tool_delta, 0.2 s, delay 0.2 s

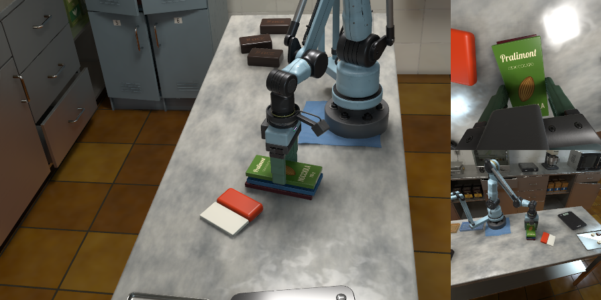R 56 810 1053, -1 100 0, 39 0 92, 69. Camera 1757, -5 58 81, 100 9 0

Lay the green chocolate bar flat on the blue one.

R500500509500500501512
